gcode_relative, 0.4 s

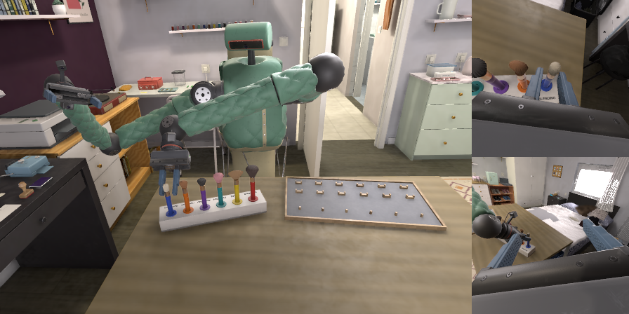R 665 -548 351, 74 67 -7, 64 -67 37, 110. L 804 -285 114, 79 -1 -61, -1 -100 0, 26. Base. Camera 1467 -62 555, -89 -3 -46, -1 100 -5

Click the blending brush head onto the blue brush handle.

T1 G91 G1 X-0.4 Y-0.2 Z0.2
T2 G91 G1 X-55.1 Y0.0 Z25.6
